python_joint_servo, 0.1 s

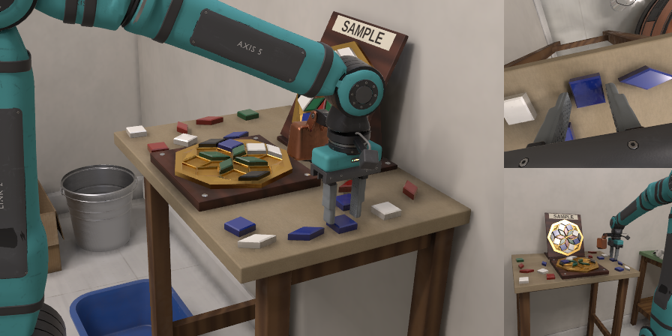R joints 13 -2 116 0 66 -103, 592 -119 29, 0 0 -100, -100 0 0, 44. Camera -67 -995 579, 44 80 -40, 88 -48 1
arm.servo_j([0.221, -0.037, 2.027, 0.001, 1.153, -1.794])
arm.gripper.move(0.044)

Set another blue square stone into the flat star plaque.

arm.servo_j([0.221, -0.033, 2.038, 0.001, 1.137, -1.795])
